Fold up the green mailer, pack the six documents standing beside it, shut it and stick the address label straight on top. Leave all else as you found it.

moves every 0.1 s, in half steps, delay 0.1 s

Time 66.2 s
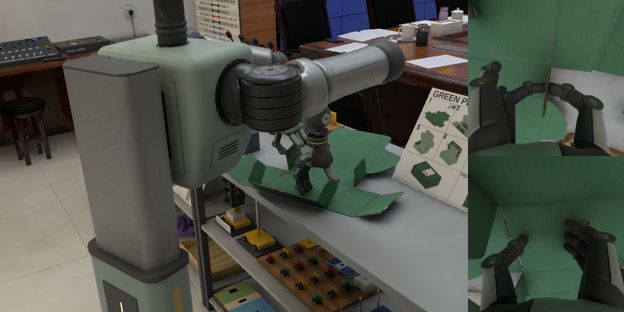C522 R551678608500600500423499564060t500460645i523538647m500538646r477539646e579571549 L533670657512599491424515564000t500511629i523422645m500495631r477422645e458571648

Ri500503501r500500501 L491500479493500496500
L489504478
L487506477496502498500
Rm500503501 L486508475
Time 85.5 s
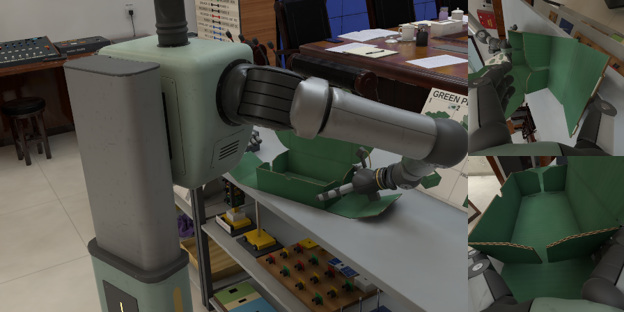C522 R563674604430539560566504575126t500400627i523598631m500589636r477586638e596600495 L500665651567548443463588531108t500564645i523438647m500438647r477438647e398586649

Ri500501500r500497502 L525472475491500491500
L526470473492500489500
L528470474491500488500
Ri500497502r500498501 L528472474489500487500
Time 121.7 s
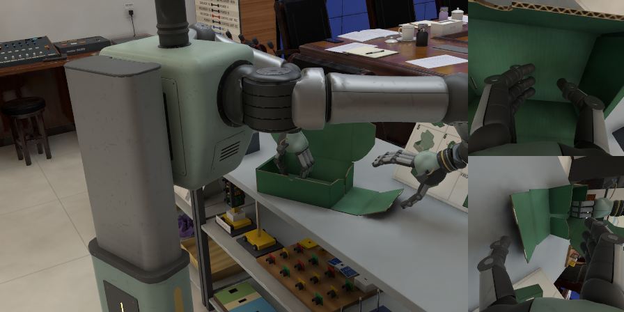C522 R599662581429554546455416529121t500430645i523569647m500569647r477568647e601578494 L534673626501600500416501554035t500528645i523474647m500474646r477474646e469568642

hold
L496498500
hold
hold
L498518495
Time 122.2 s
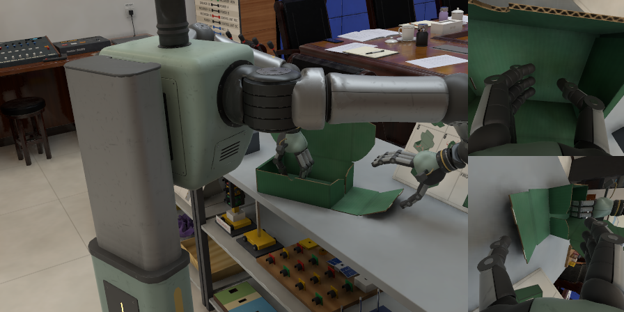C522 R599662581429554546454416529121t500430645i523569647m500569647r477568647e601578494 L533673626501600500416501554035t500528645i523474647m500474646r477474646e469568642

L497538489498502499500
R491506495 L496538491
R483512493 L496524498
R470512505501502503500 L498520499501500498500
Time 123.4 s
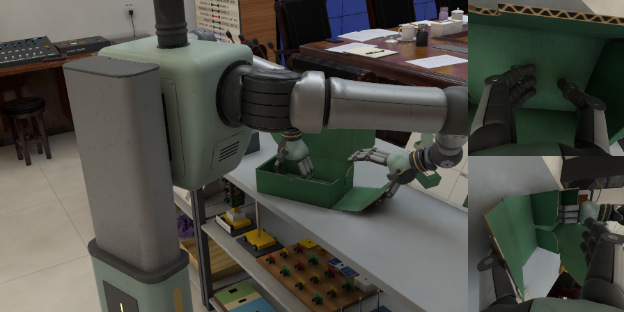C522 R581660590426546549462411525123t500428644i523569647m500569647r477568647e600584492 L534679625501600500416501555031t500526643i523476646m500477646r477478645e471572642

R470470518509500514500 Lt500495500i500502500m500501500r500500501
R469472520510500515500t500504502 Lt500498501i500501501m500499501r500498501
R467474523511500517500t500505502 Lt500499501i500500501
R465478522511500517500 Lt500500502m500498501r500497501
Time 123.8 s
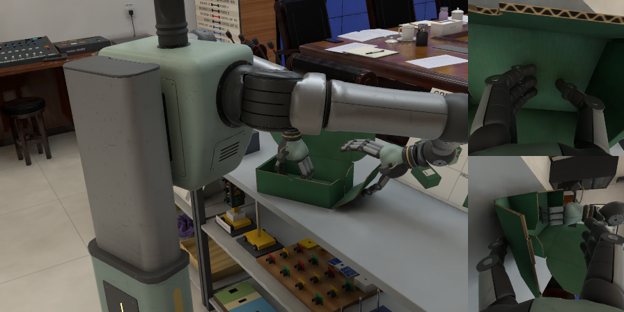C522 R575654594421535551471406519124t500427644i523569647m500569647r477568647e600588491 L534679625501600499416501555029t500524643i523476646m500477646r477478646e470573642

R465484522513500518500t500505502 Li500499501
R467492523515500519500t500505501 Lt500501502r500497501
R468500521513500518500 Lt500502501m500498500
R479502514507500513500
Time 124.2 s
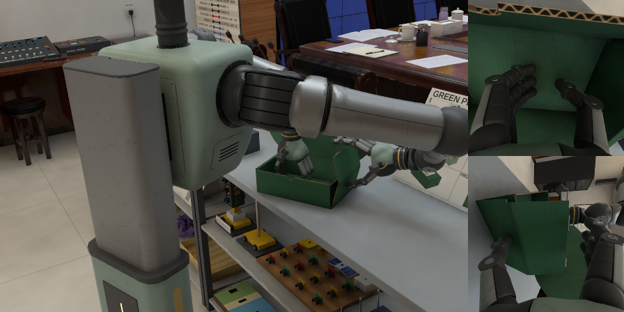C522 R567652599417518553484402510119t500432645i523569647m500569647r477568647e598595492 L533679625501600500416501555029t500524643i523475646m500477646r477478646e470572642

Lt500503501r500497500
Lm500498501
Rt500500501 Li500499501
Rt500501500i500498500r500499500 Lr500497501
R497500505502502501500t500504500i500495500m500496500r500495500
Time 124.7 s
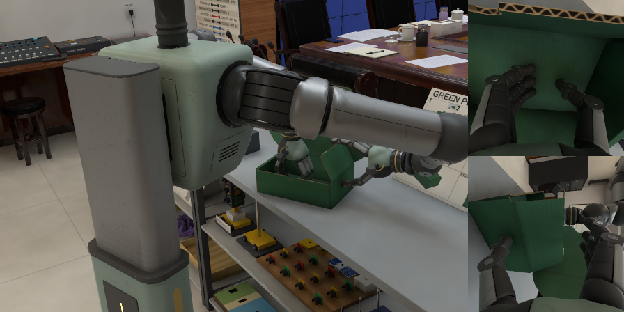C522 R568652599417517554486401509119t500431645i523569647m500569647r477568647e597596492 L534679625501600499416501555030t500524643i523476646m500476646r477476646e470573642

R498502508t500508500i500492500m500492500r500492500
R499502506500502500500t500511500i500490500m500490500r500490500
R499502506t500511500i500490500m500490499r500490500
R497502505i500489500m500490500r500489500
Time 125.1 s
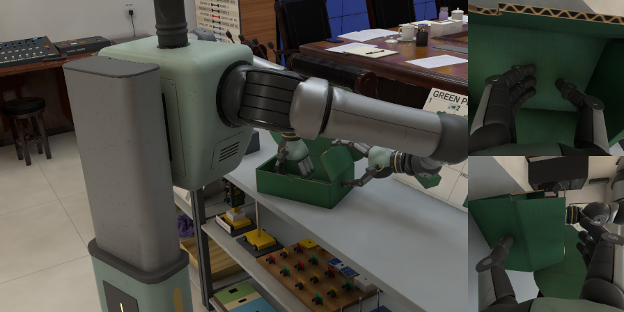C522 R568653599418518555486402510106t500436644i523559647m500559647r477559647e597597492 L534679625501600499416501555030t500524643i523476646m500476646r477476646e470573642

R496504503t500509501i500489500m500490500r500489500
R496504503t500510501i500489500m500489500r500489500
R496504503t500511501i500489500m500489500r500489500
R496504503t500512500i500488500m500489500r500489500
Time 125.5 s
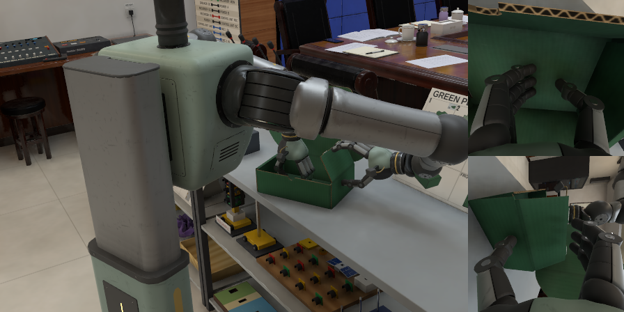C522 R568654599418518555485402510088t500441645i523545647m500546647r477546647e597597493 L534679625501600500416501555030t500524643i523476646m500476646r477476646e470573642

R498504504t500513500i500488500m500489500r500489500
R498504504t500514500i500488500m500489500r500488500
R496504503t500514501i500490500m500488500r500489500
R494506503499500497500t500514501i500495500m500495500r500495500
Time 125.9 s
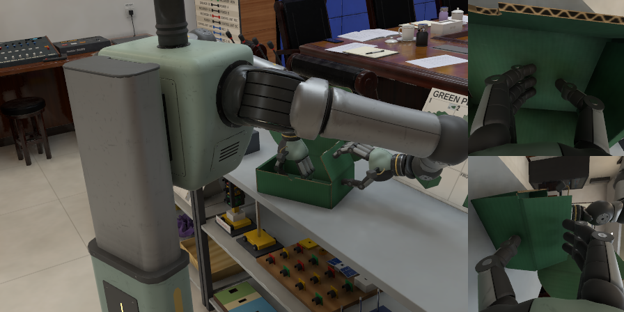C522 R569655599418518555485402510067t500449645i523531647m500533647r477532647e597598493 L534679625501600499416501555030t500524643i523476646m500476646r477476646e470572642

R492504507495500493500t500514500i500496500m500494500r500496500
R489502508492500489500
R486502509491500484500t500512500
R483504511486498479500t500512500e509462516
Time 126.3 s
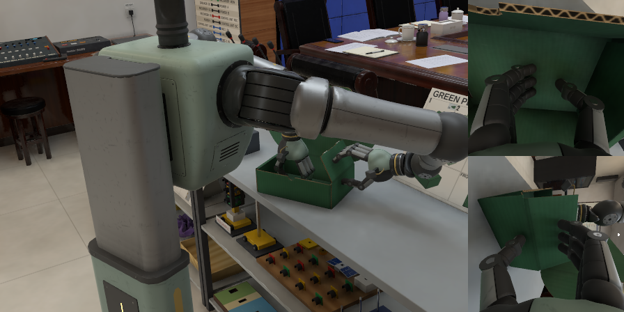C522 R568657599420526554479403515052t500457645i523526647m500527647r477527647e598594493 L534679625501600499416501555030t500524643i523476646m500477646r477476646e470572642

R482506513482498474500t500512500
R480506512479498471500t500512500
R480508512480498469500t500506499i500497499m500497499r500497499
R480510512482498470500t500518495i500491497m500490497r500490497
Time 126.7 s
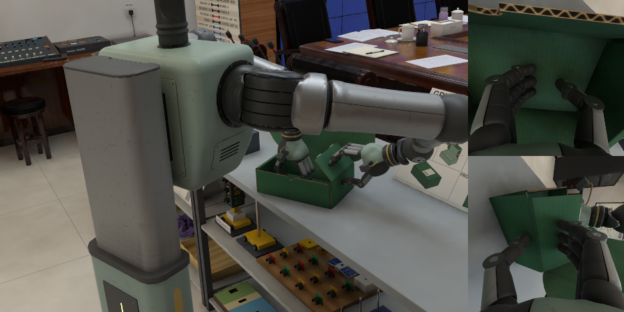C522 R566659600428549549460413527045t500464645i523526647m500527647r477527647e600584497 L534679625501600500416501555030t500525643i523476646m500477646r477476646e470572642

R483512511481500472500t500529490i500485495m500484495r500484495
R484514509482500474500t500522494i500487497r500487497
R484510509482498474500t500516497m500491499
R485508510484498475500t500508499i500498501m500498501r500498501
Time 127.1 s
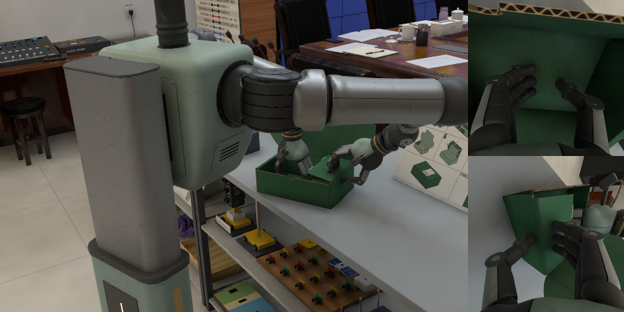C522 R565662601440569541443427539024t500474642i523515644m500515644r477515644e600578502 L533679625501600500416501555030t500525643i523477646m500477646r477477646e470572642

R486510509485498476500t500502500i500501501m500502501r500501501
R487514507486498479500t500497501i500504502m500504502r500504502
R490516506485500478500t500495502i500504502m500504502r500504502
R491518504485500478500r500503501e492476545
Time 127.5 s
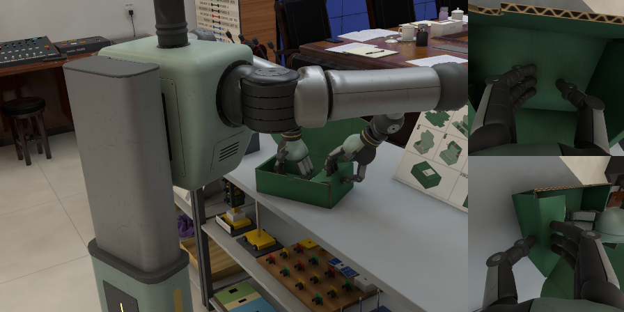C522 R564663602454583531431445546027t500473643i523518645m500518646r477517646e599574510 L533679625501600500416501555030t500525643i523477646m500477646r477477646e470572642

R494520503483500477500
R496524500481500476500t500498501i500501500m500501500r500501500
R496526498480500473500t500498500
R499528497483500477500t500498500
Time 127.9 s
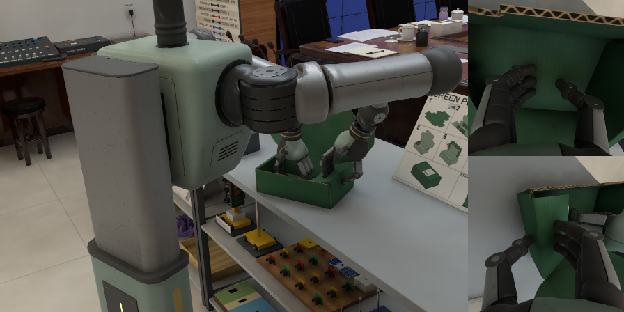C522 R563663603466591523424459551035t500469644i523522646m500522646r477521646e596568519 L533679625501600500416501555030t500525643i523476646m500477646r477476646e470573642

R503532495486500483500t500500501i500497500m500497500
R507542490496500495500t500503500i500496500m500496500r500496500
R512552486502500508500
R513562484507502513500
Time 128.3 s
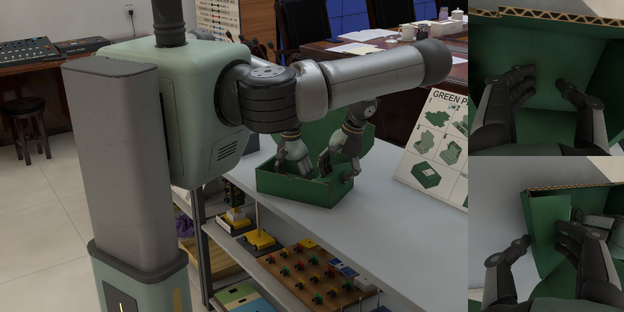C522 R563664603468592522423461550039t500468645i523525646m500524646r477524646e596569519 L533679625502600500416502555030t500524643i523476646m500476646r477476646e470573642

R513568484505502512500
R510566485500502504500
R507560488
hold
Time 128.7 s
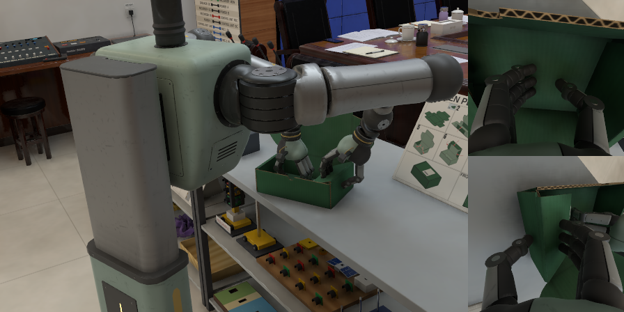C522 R564666603458586529427449546043t500470644i523531647m500530647r477529647e598573513 L533679625502600500416501555030t500525643i523476646m500477646r477476646e470573642

Rm500488499
R503552490
R500532491486504488500t500499500i500492500m500493500r500494500
R498514492t500495500i500500501m500501500r500502500
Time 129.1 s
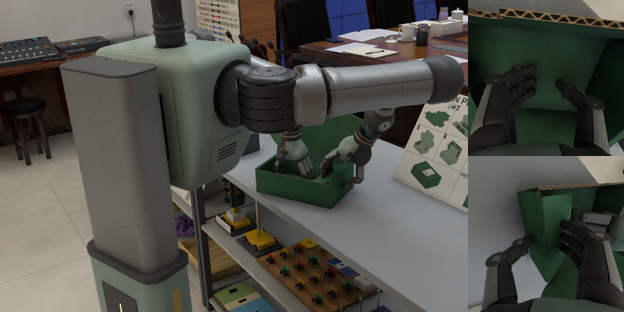C522 R564666603459587529427450547043t500470644i523530647m500530647r477529647e598573513 L533679625501600500416501555030t500525643i523476646m500477646r477476646e470573642

R499504493493500496500t500492501i500506500m500506500r500507500
R502498492504500509500i500507500m500507500r500508500
R501492494511500517500i500507500m500507500r500507500
R503490495513500518500m500505500r500505500
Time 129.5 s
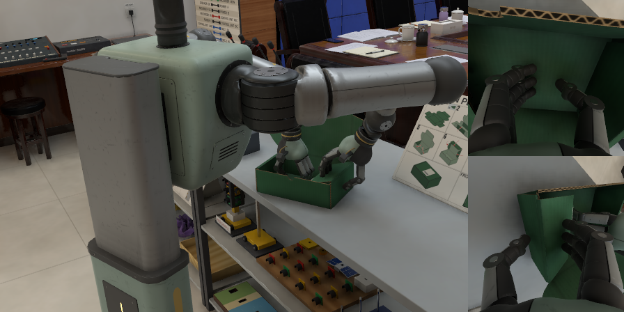C522 R564665602454583531431444546056t500463645i523536647m500536647r477537647e599574509 L533679625501600500416501555030t500525643i523476646m500477646r477476646e470572642

R505494496513500518500i500503500
R504494497513500518500i500502499
R501494498511500517500i500500499r500499500e502508483
R500494500508500511500r500498500
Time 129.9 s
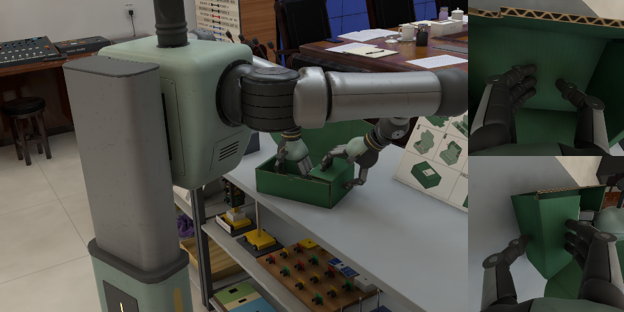C522 R565663601443573538440431540059t500462645i523539646m500539647r477539647e600578503 L533679625501600500416501555030t500525643i523477646m500477646r477476646e470572642

R499498502504500505500i500498501m500499500r500497500
Ri500498501
Rm500498500
Ri500499500r500498500
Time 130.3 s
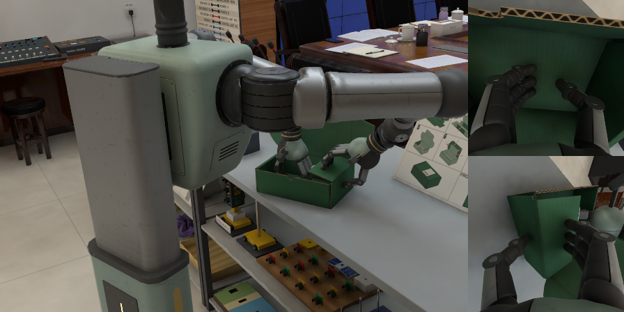C522 R565662601441570540441429539059t500462645i523538647m500538647r477537647e600578503 L533679625501600500416501555030t500525643i523477646m500477646r477476646e470572642

hold
Ri500499500
R500502500
R499504502r500498500
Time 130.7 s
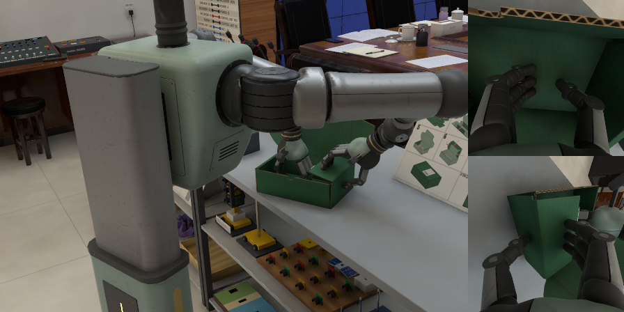C522 R565662601441570540441429539058t500462645i523537647m500538647r477537647e600578503 L533679625501600500416501555030t500525643i523477646m500477646r477476646e470572642

hold
Ri500499500
Ri500499499r500498499
hold
R497502501497500496500m500496500r500499500
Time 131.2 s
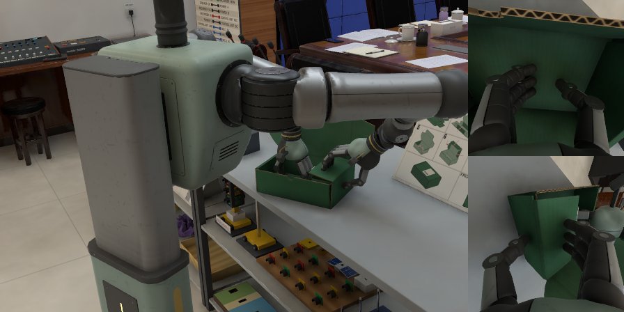C522 R565663601441570540441429539058t500462645i523537646m500537647r477536646e600578503 L533679625501600500416501555030t500525643i523477646m500477646r477476646e470572642

R496504503492500489500m500493500r500500501
R493506505487500482500t500501500m500499500
R493508505485500481500t500506499i500497501m500498500r500497500
R494508503485500481500t500507499i500497500
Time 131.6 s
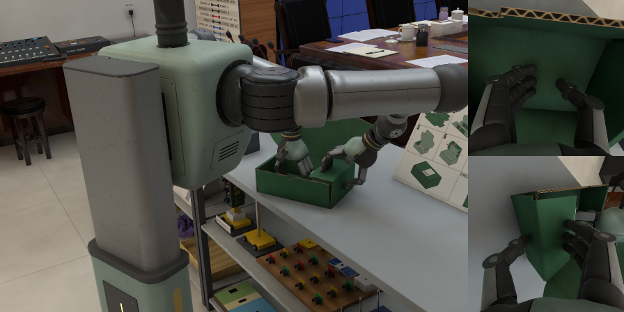C522 R564664602449579534434439544054t500463645i523536646m500535647r477536647e599575507 L533679625501600500416501555030t500525643i523476646m500477646r477476646e470572642

R497508501486500479500t500506499i500497500m500497499r500496499
R499506502486500479500t500505499i500496499m500497499r500495499
R499508502487498482500t500504500i500496500m500497500
R500508500487500482500t500504500m500497500r500496500
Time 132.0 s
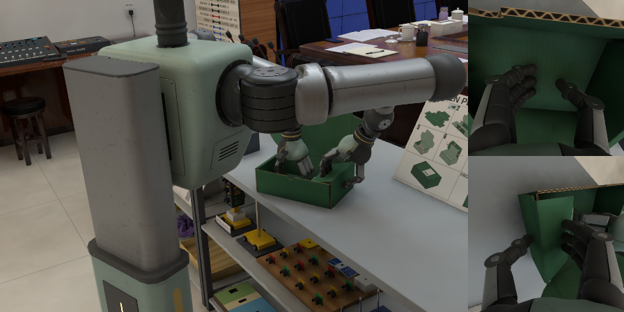C522 R564666602461588526426453549046t500469644i523532646m500532646r477532646e598571514 L533679625501600500416501555030t500525643i523477646m500477646r477476646e470572642

R500508500486500479500i500497500m500497500r500496500
R499506502487500482500t500503500i500497500m500497500r500496500
R497504501491500488500t500503500i500497500m500497500r500496500
R497504501495500493500t500503500i500497500m500497500r500496500
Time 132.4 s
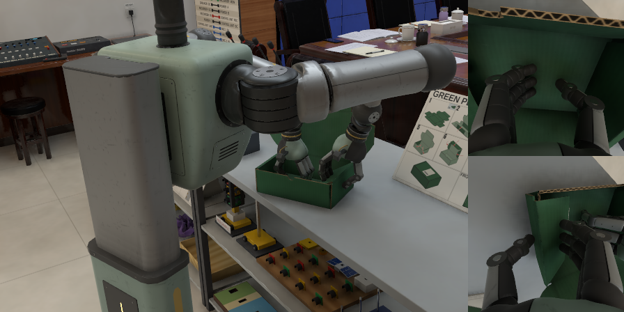C522 R564667602472594518421467552039t500473644i523529646m500529646r477529646e596568521 L533679625501600500416501555030t500525643i523476646m500477646r477476646e470572642

Rt500503500i500497500m500497500
R500502500t500503499i500497500m500497500r500497500
R500500500t500503499i500497500m500497500r500497500 L500500500
Rt500503499r500497500
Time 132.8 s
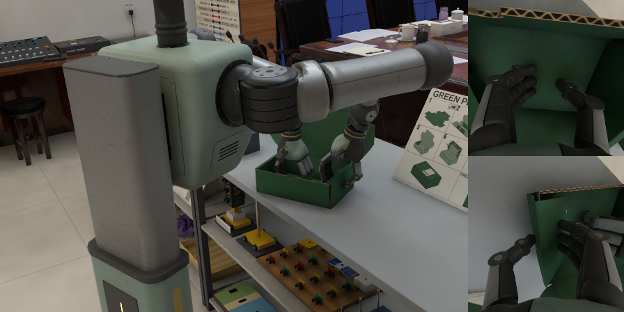C522 R565667602474595517421468552034t500475644i523527646m500527646r477526646e595568522 L534679625501600499416501555032t500526644i523476646m500476646r477475646e470572642

Rt500503500
Rt500503500i500498500m500498500r500497500
Li500499500
Rt500504499i500498500m500498500
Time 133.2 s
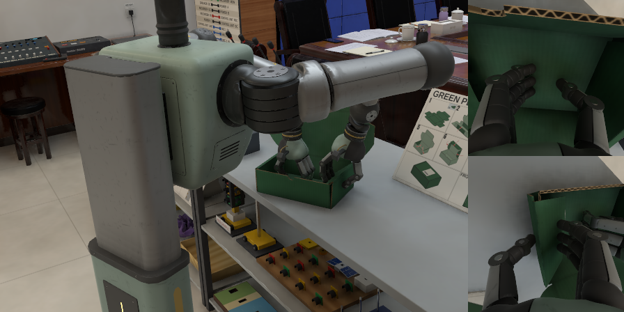C522 R565667602474595517421468552034t500474644i523526646m500526646r477525647e595568522 L534678625501600499416501555033t500526644i523475646m500475646r477474646e470572642

Ri500498500 L493508501500500500500
R498498499 L490516502502500501500
L488518501
hold
R497500501498500499500t500503500
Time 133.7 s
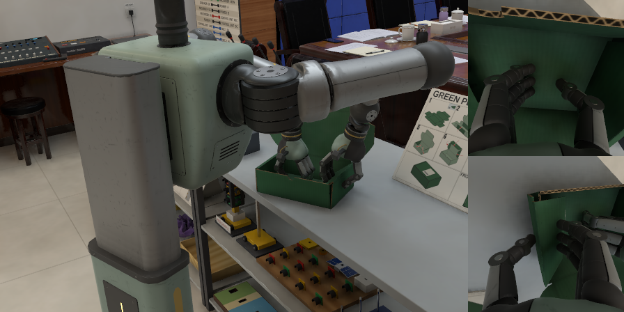C522 R565667602474595518421468552033t500474644i523526646m500526646r477525647e595568522 L534679625501600500416501555033t500525644i523474646m500474646r477474646e470572642

Rt500502500i500499500m500499500 Lt500501501r500501500
Rt500501500r500499500 L491518500
R497504501502500501500t500501500
R497512501503500504500
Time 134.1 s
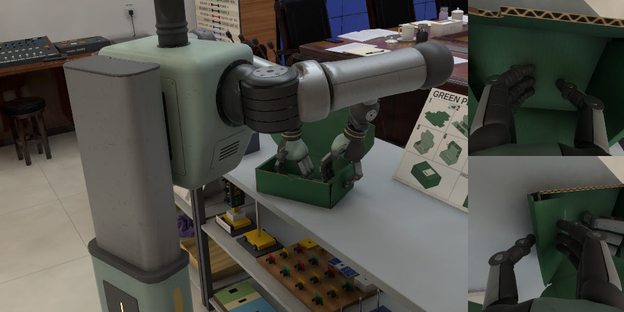C522 R565667602474595518421468552034t500474645i523526647m500525647r477525647e595568522 L534679625501600500416501555033t500525644i523474646m500474646r477474646e470572642

R498518499503500506500t500501500m500501500
R500520500505500507500
R500522500507500508500t500499500
R500522500508500511500i500501500m500499500
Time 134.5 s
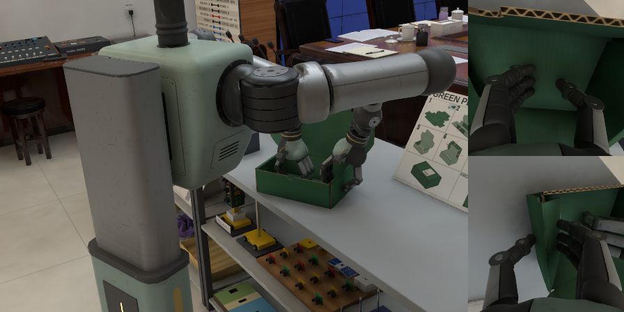C522 R565671602468593521423462551034t500474645i523525646m500526647r477525647e596572519 L534679625501600500416501555033t500525644i523474646m500474646r477474646e470572642

R500516500506500510500i500500501m500499500
R500508500503500504500i500499500
Ri500499500
hold
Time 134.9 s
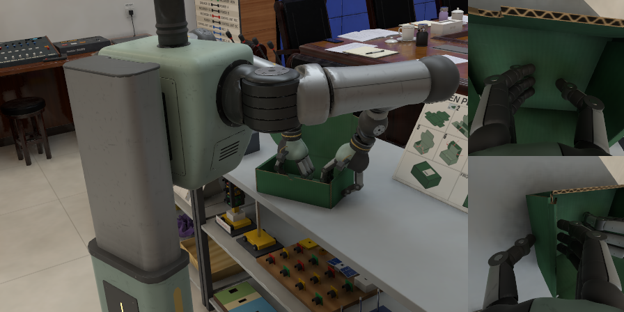C522 R565673602465591523424458550035t500473645i523526647m500526647r477525647e597574517 L534679625501600500416501555033t500525644i523474646m500474646r477474646e470572642

Rt500501500
R497500501501502489500t500510498i500495499m500495499r500495499
R496500500505504478500t500513496i500493498m500493498r500493498
R494498499507506470500t500513496i500492498m500492498r500492498
R491496500508506468500t500513496i500493498m500493499r500493498
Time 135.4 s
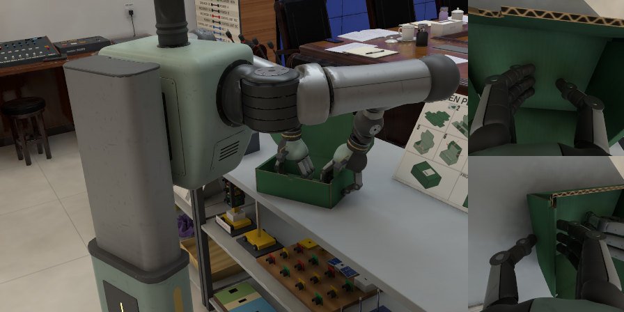C522 R565673602475593526421465550028t500477644i523523646m500523646r477522646e597573517 L534679625501600500416501555033t500525644i523474646m500474646r477474646e470572642

R491496500509506466500t500513496i500493499r500494499
R491498500507506465500t500514495i500493499m500494499r500494499e490486527
R491498500506504467500t500515495i500493499m500494499
R490498502507504465500t500515494i500492498m500493498r500494498
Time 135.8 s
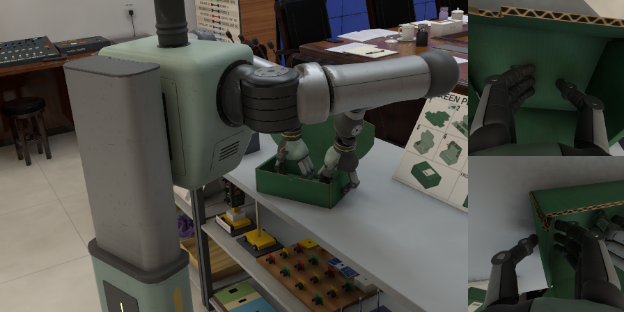C522 R564673601500595532417482553022t500480644i523520645m500519646r477518646e596570521 L534679625501600500416501555033t500525644i523474646m500474646r477474646e470573642

R490498502509506466500t500516494i500492499m500493498
R490498502508506468500t500517493i500491498
R493498501506502476500t500518493i500492499
R497500501t500519492i500492498m500494498r500497499
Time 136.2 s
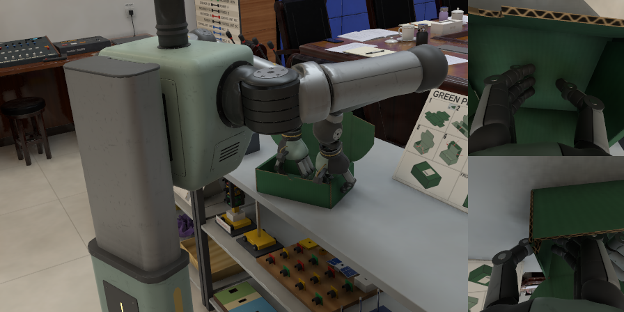C522 R564673601524590538417499555017t500482644i523518645m500516645r477514644e593570528 L534679625501600500416501555033t500525644i523474646m500474646r477474646e470573642

Rt500519492i500492499r500494499
R500500500t500519491i500491498m500493498
Rt500519491i500490498m500492498r500493498
R499500502t500520491i500490498m500492498r500492498
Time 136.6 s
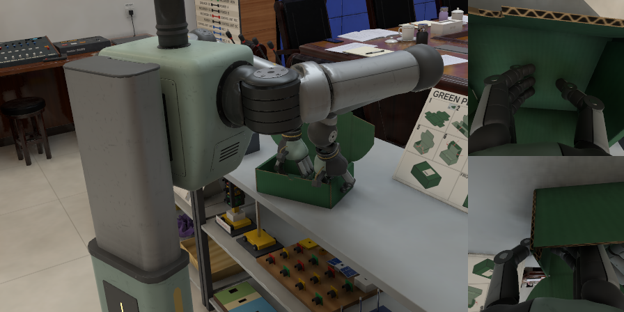C522 R565673601524589538416499555013t500484643i523516645m500515645r477513645e593570528 L534679625501600500416501555033t500525644i523474646m500475646r477474646e470573642

Rt500520490i500490497m500492497r500492497
Rt500521490i500490497m500491497r500491497
R499500502t500522489i500489497r500490496
R500500500
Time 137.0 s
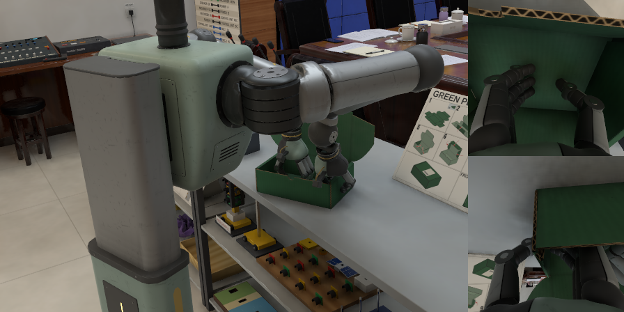C522 R565673600524589538416500555010t500486643i523515645m500514645r477512645e593571528 L534679625501600500416501555033t500525644i523474646m500475646r477474646e470573642

Rt500523489i500489497m500490497r500489496
Rt500523488i500488496m500489496r500488495
Rt500523488r500487495
R500498500t500524487i500488496m500488495r500486494
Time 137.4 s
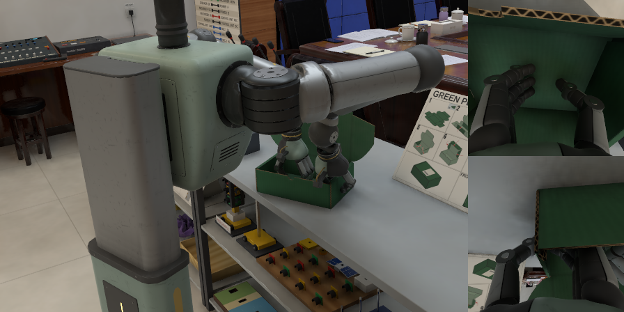C522 R565674600524589538416500555008t500487643i523514645m500513645r477511645e593571528 L534679625501600500416501555033t500525644i523474646m500475646r477474646e470573642

hold
Rt500525486i500487496m500487495r500485493
hold
hold
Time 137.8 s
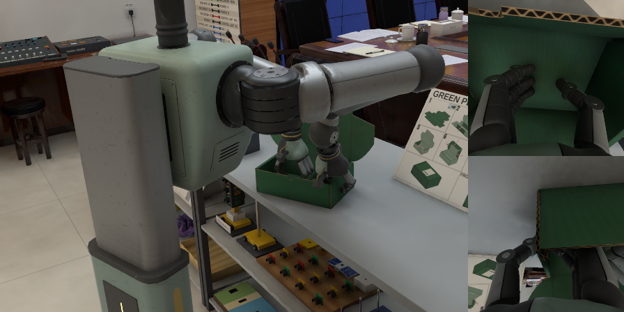C522 R565674600524589538416500555007t500488643i523513645m500512645r477511645e593571527 L534679625501600500416501555033t500525644i523474646m500474646r477474646e470573642

hold
hold
R497496501
R497494501
Rr500484493
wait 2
L490486502
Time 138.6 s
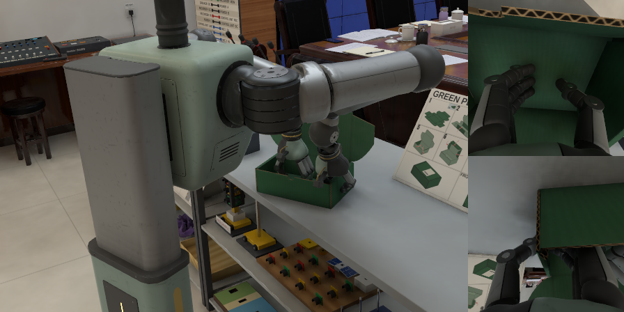C522 R565673600524589538416500555006t500488643i523513646m500512645r477511645e593570527 L534679625501600500416501555033t500525644i523474646m500475646r477474646e470572642

L488452501
Rt500524487r500484492 L496424500500500500500t500502501r500499500
L496418498r500499500e492450502
L496422498499502497500e487448502
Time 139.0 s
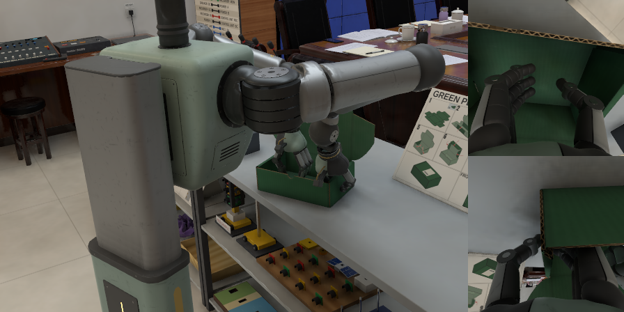C522 R565673601524589538416500555006t500489643i523513646m500512645r477510644e593570527 L532668625501600500416501555035t500527645i523474646m500474647r477474646e467565643

L498430499497502494500e478458507
L499444497492502485500e452480522
L501456498488502471500
L501468498483504459500
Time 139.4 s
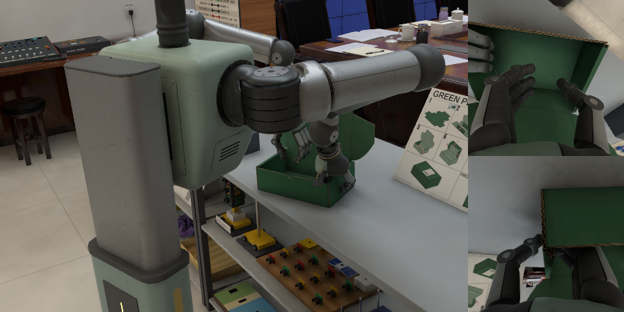C522 R566673600524589538416499555005t500489643i523513646m500512645r477510644e593570527 L533654625510599496418510556035t500527645i523474646m500474647r477474646e457559648

L500474496479504455500
Rt500522488i500487495r500484492 L504478493478504452500
L508480493480504453500i500499500
L519482490481504456500
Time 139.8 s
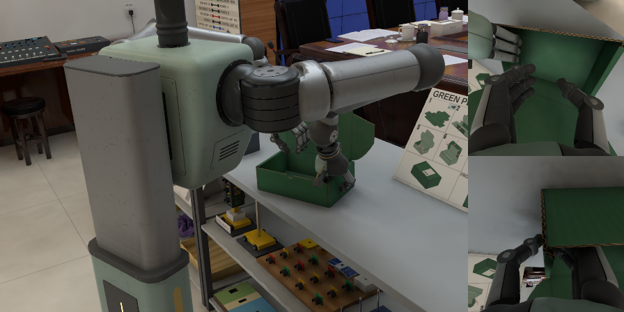C522 R565673600524589538416500555005t500489643i523513646m500512645r477510644e593570527 L535648624542589482429544554035t500528645i523474646m500474647r477474646e432568654

L533486486480502462500e452544506
R501500498 L552492480479502468500e487542500
L566498474482502474500e520544497
Rr500483491 L583502468482502479500e548540494
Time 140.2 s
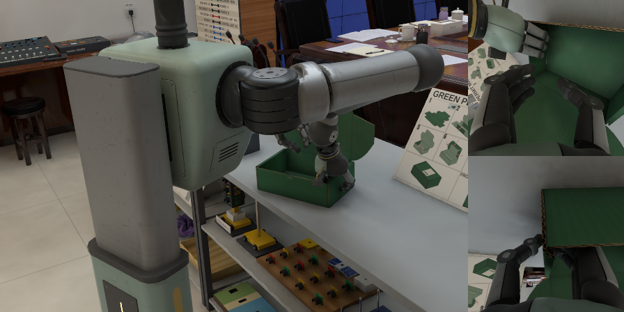C522 R565673601525589538416500555005t500489643i523513646m500512645r477510644e593570527 L544645620563572470445569547035t500528645i523474646m500474647r477474646e428577654

L590506464481502485500
L590508464483502489500
L582512465488502489500
L562520470492500494500
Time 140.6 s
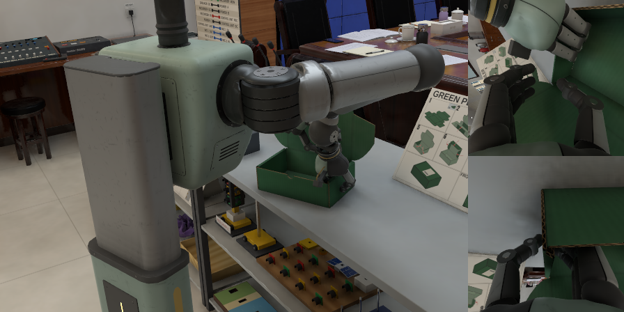C522 R565673601524589538416500555005t500489643i523513646m500512645r477510644e593570527 L566648613570559459454580538035t500528645i523474646m500474647r477474646e443585652

L541524474496500495500
L520518484
hold
hold
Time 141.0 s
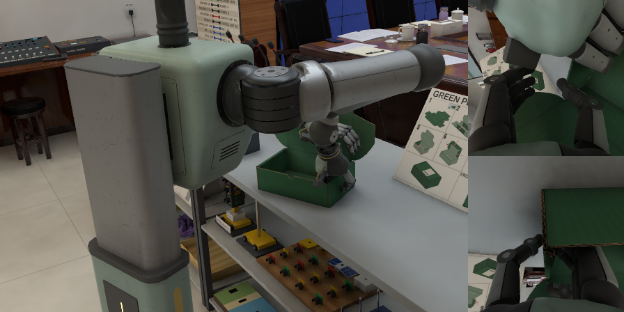C522 R565673600524589538416500555005t500489643i523513646m500512645r477510644e593570527 L572651609571557458456582536035t500528645i523474646m500474647r477474646e448589650

hold
L505508498507506508500
L513514498512510516500
L511510497508506511500
